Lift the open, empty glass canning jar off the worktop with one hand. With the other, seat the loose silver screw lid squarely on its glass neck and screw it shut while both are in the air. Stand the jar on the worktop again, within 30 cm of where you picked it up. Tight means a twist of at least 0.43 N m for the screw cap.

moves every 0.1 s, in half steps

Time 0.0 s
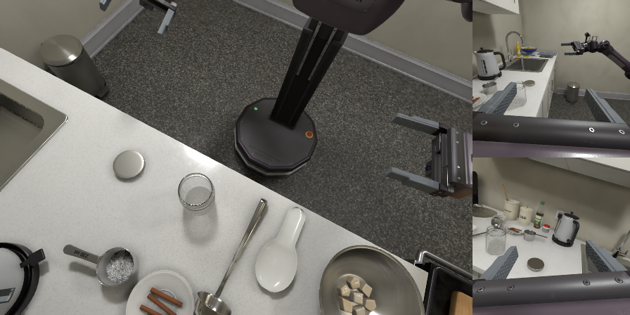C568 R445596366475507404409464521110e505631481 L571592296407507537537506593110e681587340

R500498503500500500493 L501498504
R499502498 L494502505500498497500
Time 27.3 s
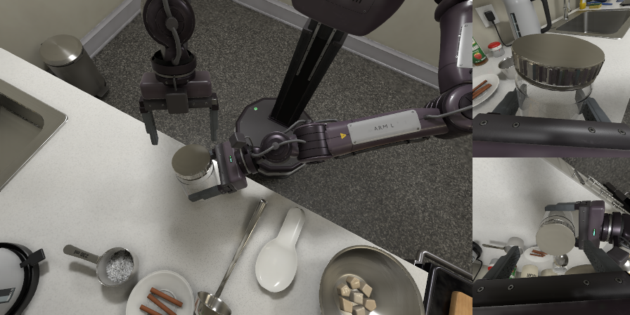C568 R477609303503590457599502511103e459558405 L476639290410536476484525596083e611594316

R459496526478512524500 L473526505524466519500
R459496526478512524500 L480532504521468519500
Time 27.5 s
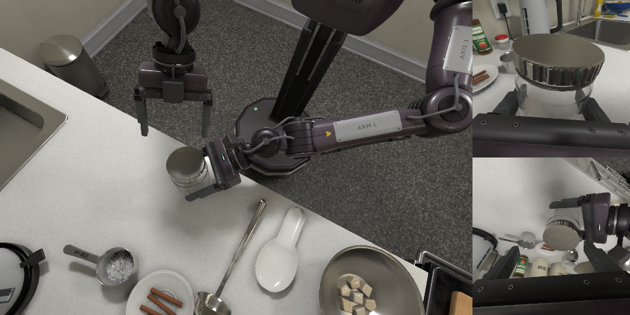C568 R471608306490585448599515504103e456558412 L472642291412532465467512594083e607600319

R462496526479512525500 L487534503517474517500
R466496525482512522500 L494534502510484512500
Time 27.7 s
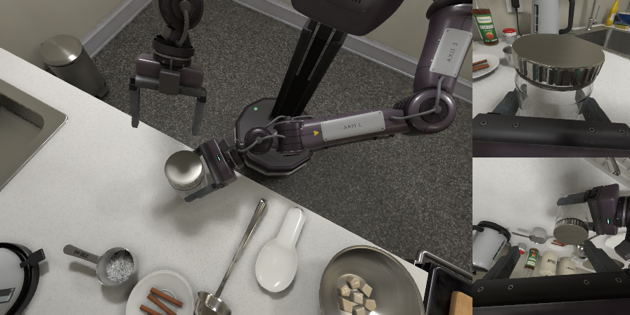C568 R466608309480579442597524498103e453560418 L470646291414529458457503590083e604605323

R471496521484510518500 L501528502505492506500
R480498517489506512500 L504522502
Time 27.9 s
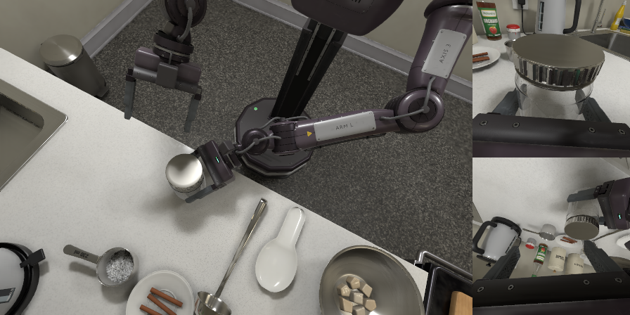C568 R462608311472573438595530492103e452561422 L469650291415528456454500589083e603608325

R489498512494502508500 L503512500
hold
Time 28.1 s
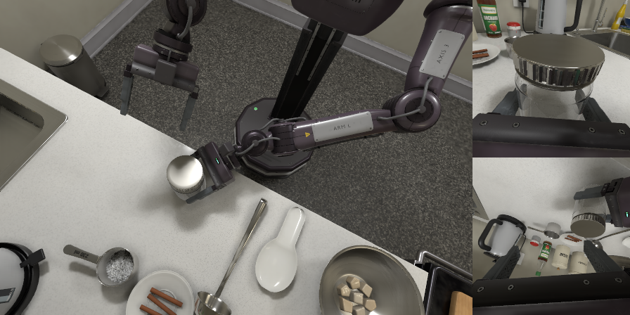C568 R460608312469571436594533491103e451562424 L469652291415528455453499589083e602609325

hold
L504498502
hold
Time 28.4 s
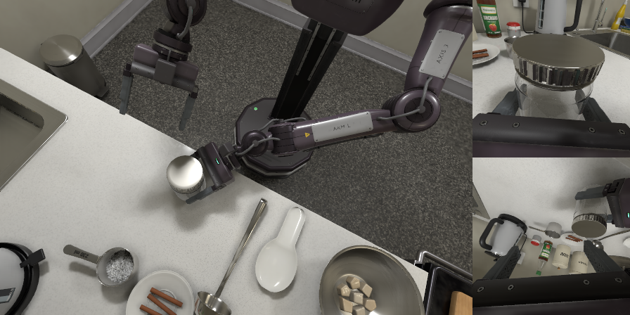C568 R460608313469570436594533491103e451562425 L469652291415528456454499589083e602609325

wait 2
R504496499
hold
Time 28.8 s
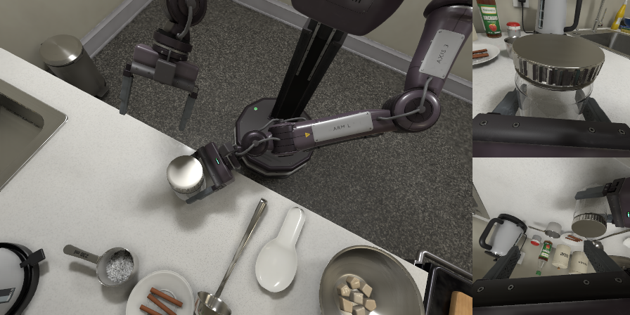C568 R460608312469570436594533491103e451562424 L469652291415528456454499589083e602609325

hold
hold
L503500503500500500527
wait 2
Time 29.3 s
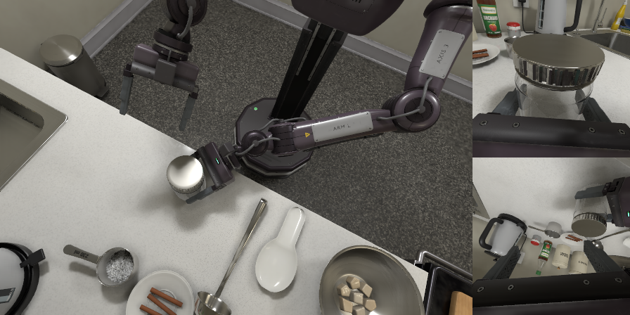C568 R460608312469570436594533491103e451562424 L469652291415528456454499589083e602609325

hold
hold
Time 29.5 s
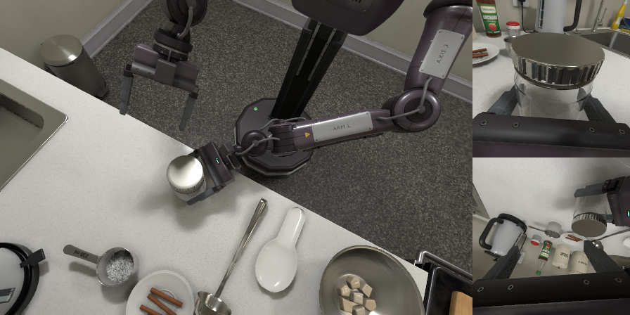C568 R460608312469570436594533491103e451562424 L469652291415528456454499589100e602609325

hold
hold
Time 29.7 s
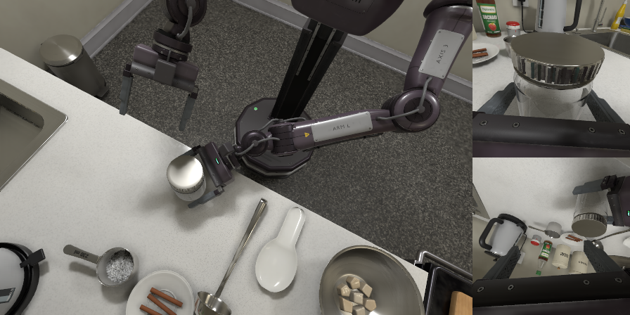C568 R460608312469570436594533491103e451562424 L469652291415528456454499589110e602609325

hold
L510496502
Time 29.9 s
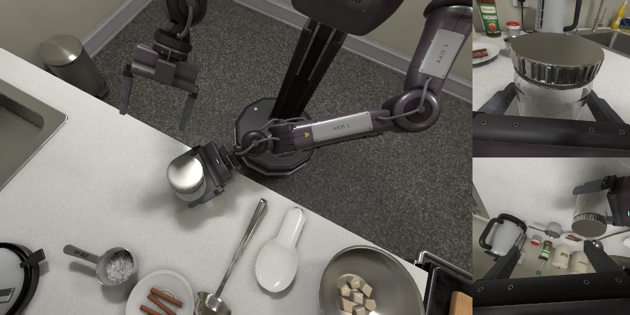C568 R460608312469570436594533491103e451562424 L469652291415528456454499589110e602609325

L519492507
L535486518
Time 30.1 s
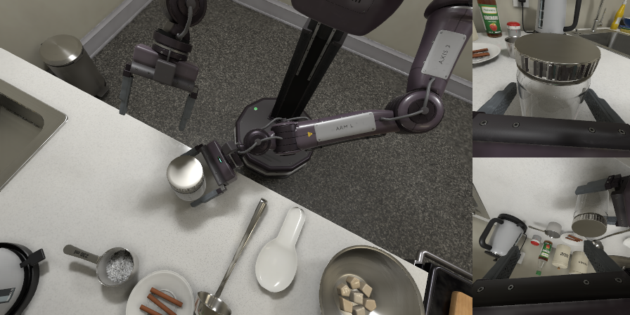C568 R460608312469570436594533491103e451562424 L472651292415528456454500589110e604609325

L556480527
L569470533500500497500
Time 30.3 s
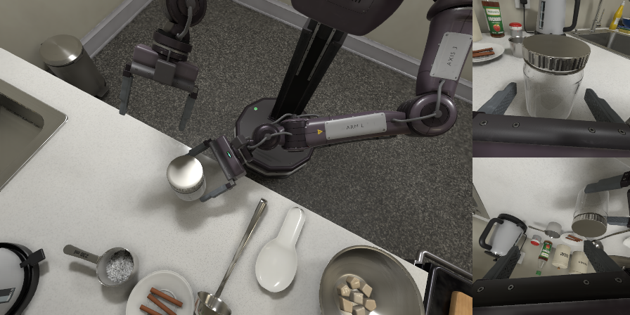C568 R460608312469570436594533491103e451562424 L478649296415528456454500589110e610608323

L575456537505500491500
L569446536508502485500
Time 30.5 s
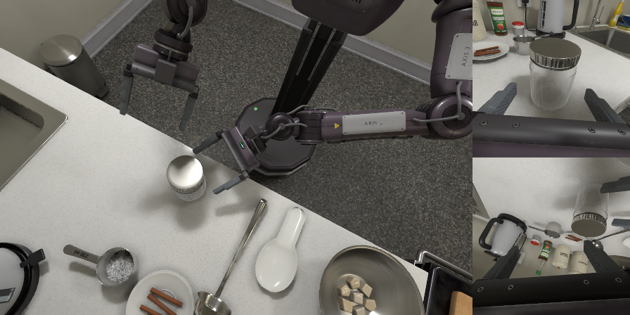C568 R460608312469570436594533491103e451562424 L486644300416533456454499589110e619606320

L553446529511502478500
L539452519509500480500
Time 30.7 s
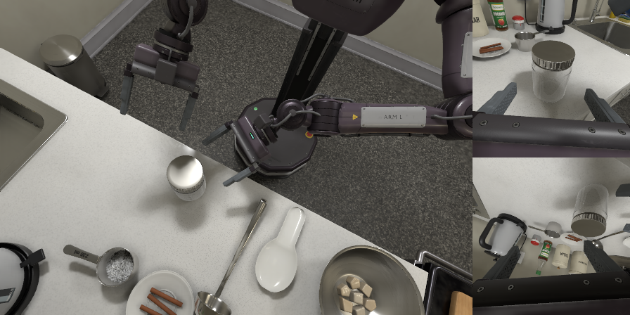C568 R461608312469570436594533491103e451562424 L491638303419541458454500589110e625602318

L527462514506500485500
L516476507505500491500
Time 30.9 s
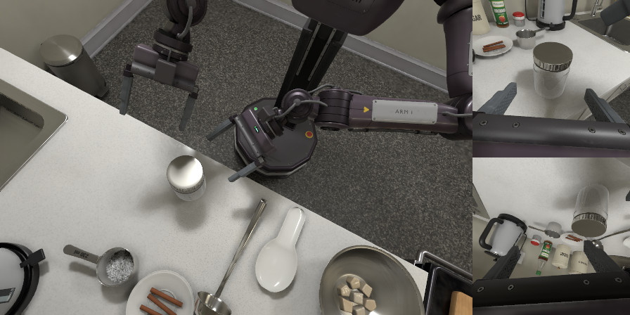C568 R460608312469570436594533491103e451562424 L494635304421546459454500589110e626600317

L510488502
hold
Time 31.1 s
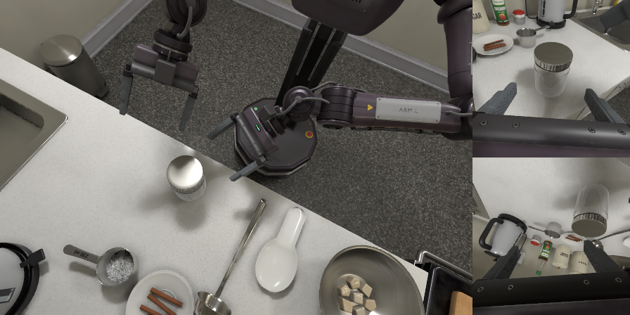C568 R460608312469570436594533491103e451562424 L494635304422547460454500589110e627599317

hold
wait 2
L501498502
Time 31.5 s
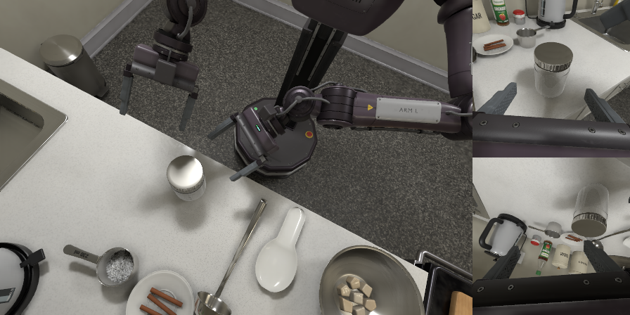C568 R460608312469570436594533491103e451562424 L494634304422547460454500589110e627599317

L498498501
hold
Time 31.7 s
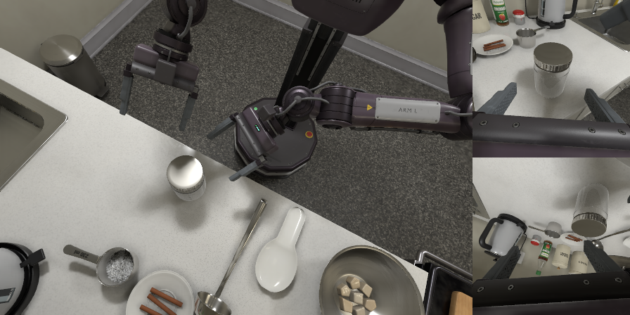C568 R460608312469570436594533491103e451562424 L494634304422547460454500589110e626599317

hold
hold
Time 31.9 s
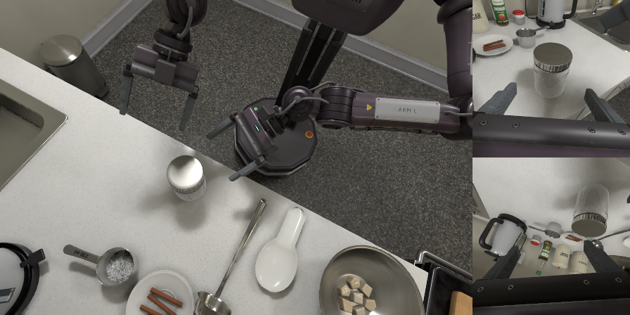C568 R460608312469570436594533491103e451562424 L494634304422547460454500589110e626599317

hold
hold
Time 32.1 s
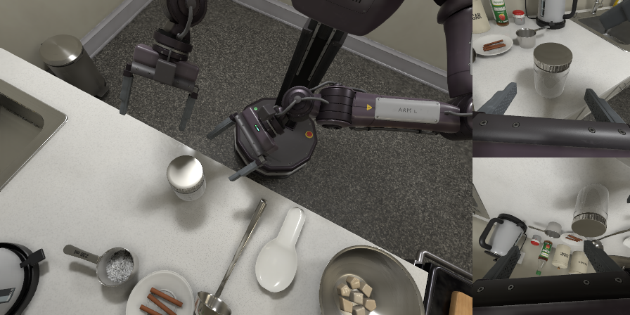C568 R460608312469570436594533491103e451562424 L494634304422547460454500589110e626599317

hold
hold
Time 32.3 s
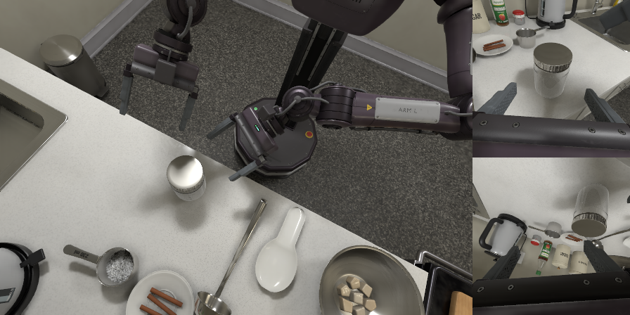C568 R460608312469570436594533491103e451562424 L494634304422547460454500589110e626599317

hold
hold
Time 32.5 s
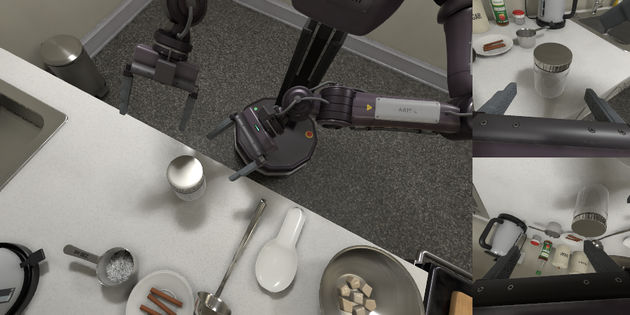C568 R460608312469570436594533491103e451562424 L494634304422547460454500589110e626599317

done
